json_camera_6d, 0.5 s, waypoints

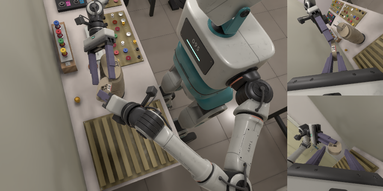R -144 -60 774, 14 98 -12, -75 19 63, 81. L -139 -1 749, -60 -30 75, 65 37 66, 15. Base. Camera 1057, 8 -39 -92
{"right": {"position": [-0.144, -0.060, 0.774], "rotation": [-0.643, -0.004, -0.766, -0.752, 0.189, 0.631], "gripper": 0.081}, "left": {"position": [-0.139, -0.001, 0.749], "rotation": [0.472, -0.881, 0.029, 0.649, 0.370, 0.665], "gripper": 0.015}, "base": [0.000, 0.000, 0.000]}

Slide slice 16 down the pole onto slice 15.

{"right": {"position": [-0.149, -0.026, 0.758], "rotation": [-0.643, -0.004, -0.766, -0.753, 0.189, 0.630], "gripper": 0.081}, "left": {"position": [-0.138, 0.000, 0.749], "rotation": [0.472, -0.881, 0.027, 0.650, 0.369, 0.664], "gripper": 0.010}, "base": [0.000, 0.000, 0.000]}
